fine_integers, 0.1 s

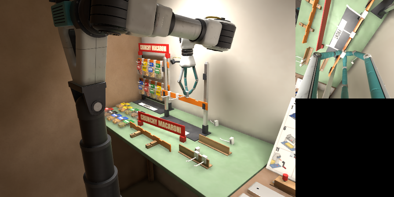R 578 21 211, 0 0 -100, 100 -6 1, 8, tips 0 -17 200, 6 3 199, -6 4 200. Base. Camera -286 -738 572, 58 75 -32, 78 -63 -6
57804,2090,21069,22835,21495,23,785,0,-1740,20001,596,328,19898,-574,358,19958,0,0,0

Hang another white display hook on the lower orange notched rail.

57717,1980,19458,22821,21477,-27,0,0,-876,19753,306,-368,19674,-374,-238,19815,0,-9,1
